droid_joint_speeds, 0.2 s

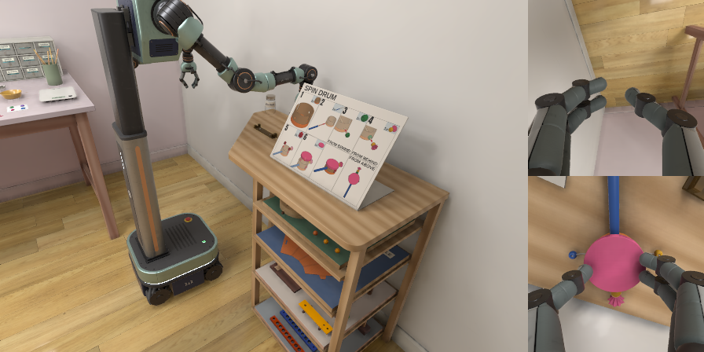R joints 39 12 56 9 -96 -125, 606 -348 973, 0 0 -100, -48 88 0, 53, tips 0 -36 145, 12 34 147, -12 35 147. L joints -16 39 130 27 -107 12, 333 369 1011, 5 18 -98, -99 16 -2, 21, tips 0 19 146, 12 -19 147, -12 -19 146. Torso joints 879. Base. Camera -361 -1449 1544, 48 71 -52, 83 -55 3

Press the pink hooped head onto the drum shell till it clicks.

[0.00, 0.01, 0.12, 0.01, -0.12, 0.02, 0.44, 0.000, -0.060, 0.002, 0.000, 0.060, 0.002, 0.000, 0.058, 0.002, -0.01, 0.02, 0.01, 0.01, 0.01, 0.02, 0.83, 0.000, 0.000, 0.000, 0.000, 0.000, 0.000, 0.000, 0.000, 0.000, 0.000, 0.000, 0.000, 0.00]
